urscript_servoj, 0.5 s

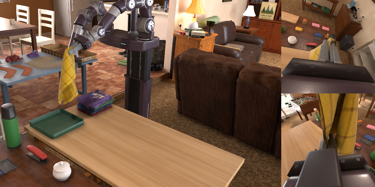R joints -15 56 37 56 -47 -53 21, 640 100 1174, 60 76 -24, 79 -61 4, 6. L joints -9 6 75 50 -3 -16 -167, 664 94 1296, 89 -15 -42, -8 -98 17, 7. Torso joints 973. Base. Camera 1645 1269 1711, -75 -52 -40, -58 81 5
servoj([-0.2596, 0.9755, 0.6453, 0.9741, -0.8255, -0.9171, 0.3580]) # right
rq_move(237) # right
servoj([-0.1525, 0.1108, 1.3083, 0.8690, -0.0448, -0.2852, -2.9112]) # left
rq_move(236) # left
set_torso([0.973])
set_base([0.000, 0.000, 0.0000])

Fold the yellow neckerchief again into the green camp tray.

servoj([-0.2480, 0.8615, 0.7328, 1.0395, -0.7329, -0.9018, 0.1243]) # right
rq_move(244) # right
servoj([-0.1641, 0.0821, 1.3134, 0.8952, -0.0333, -0.2934, -2.7438]) # left
rq_move(237) # left
